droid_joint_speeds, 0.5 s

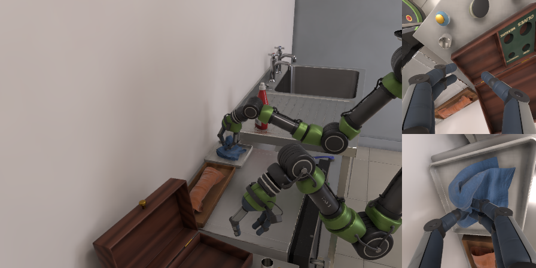R joints 2 29 85 -8 -61 -169, 744 -264 50, 23 -3 -97, -95 21 -23, 0, tips 0 -10 146, 12 8 146, -12 6 147. L joints 21 17 129 -6 -95 -162, 536 389 172, 24 -3 -97, 77 62 17, 43, tips 0 31 145, 12 -30 147, -12 -29 147. Torso joints 599. Base. Camera 413 1146 856, 27 -85 -46, -96 -28 -5

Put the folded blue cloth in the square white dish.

[0.00, 0.04, -0.15, -0.02, 0.17, 0.03, 1.00, 0.000, 0.000, 0.000, 0.000, 0.000, 0.000, 0.000, 0.000, 0.000, 0.00, 0.00, 0.00, 0.00, 0.00, 0.00, 0.65, 0.000, 0.000, 0.000, 0.000, 0.000, 0.000, 0.000, 0.000, 0.000, 0.000, 0.000, 0.000, 0.000]
